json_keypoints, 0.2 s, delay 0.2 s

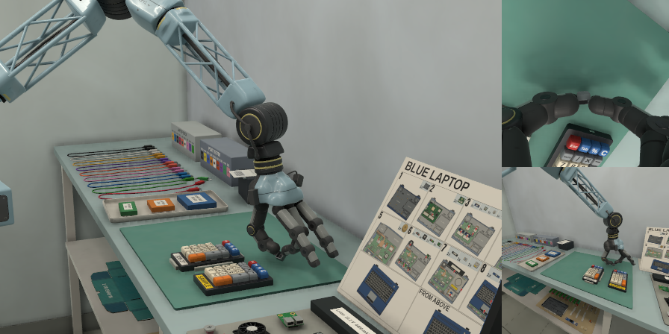R 630 -455 34, 7 -15 -99, 22 -96 17, 10, tips 0 -20 158, 30 111 167, 0 14 160, -30 110 168. Camera -205 -1581 561, 54 81 -24, 83 -56 -1
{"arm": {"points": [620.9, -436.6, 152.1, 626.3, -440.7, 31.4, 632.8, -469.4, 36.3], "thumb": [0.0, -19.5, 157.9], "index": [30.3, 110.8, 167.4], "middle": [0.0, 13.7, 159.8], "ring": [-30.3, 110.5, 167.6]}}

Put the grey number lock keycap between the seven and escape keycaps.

{"arm": {"points": [608.3, -442.7, 147.9, 643.1, -435.3, 32.8, 652.1, -452.9, 36.2], "thumb": [0.0, -18.3, 157.6], "index": [30.3, 110.4, 167.6], "middle": [0.0, 10.8, 158.5], "ring": [-30.3, 110.5, 167.5]}}
